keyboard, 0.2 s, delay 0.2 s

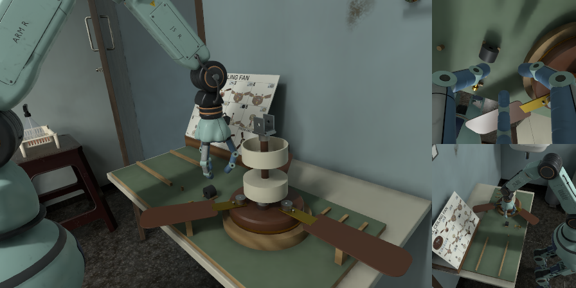R -28 322 668, -1 100 -1, 56 0 -83, 45, tips 0 -30 147, 26 15 147, -26 15 146. Base. Camera 1198, -3 35 94, 100 8 0

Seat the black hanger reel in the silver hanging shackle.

> a1 f3 w1 q1 x1
